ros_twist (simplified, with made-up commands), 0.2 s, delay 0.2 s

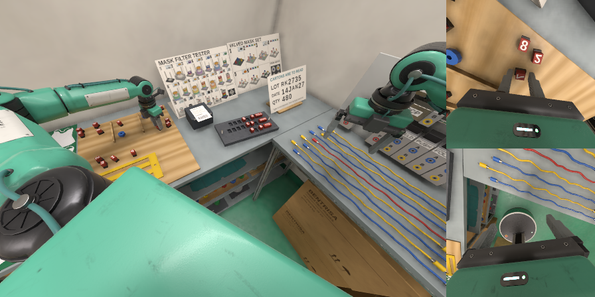R 560 -141 232, 0 0 -100, 0 -100 0, 110. L 459 619 36, -1 0 -100, -12 -99 1, 35. Base. Head 29 51. Camera 121 39 562, 55 31 -78, 49 -87 0

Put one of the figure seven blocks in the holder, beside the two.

right_twist: {linear: {x: 0.000, y: 0.000, z: 0.000}, angular: {x: 0.00, y: 0.00, z: 0.00}}
right_gripper: {position: 0.110}
left_twist: {linear: {x: -0.004, y: 0.001, z: 0.000}, angular: {x: -0.01, y: 0.01, z: 0.00}}
left_gripper: {position: 0.000}
cmd_vel: {linear: {x: 0.000, y: 0.000}, angular: {z: 0.00}}
head: {pan: 0.00, tilt: 0.00}
